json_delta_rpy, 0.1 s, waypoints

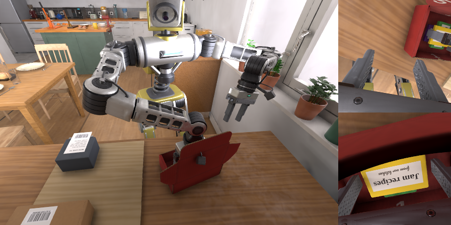R 435 -63 44, 0 -1 -100, -1 -100 1, 103. L 398 142 186, 10 -27 -96, -1 -96 27, 60. Base. Camera 738 -285 564, -74 32 -59, 39 92 1

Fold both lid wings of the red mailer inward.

{"right": {"position": {"x": 0.0, "y": 0.0, "z": 8.0}, "rotation": {"roll": 0.4, "pitch": 0.2, "yaw": -0.2}}, "left": {"position": {"x": 4.7, "y": -4.2, "z": 2.0}, "rotation": {"roll": 0.2, "pitch": -0.6, "yaw": -0.2}}, "base": {"forward": -0.2, "left": 0.0, "turn_left": 0.0}}
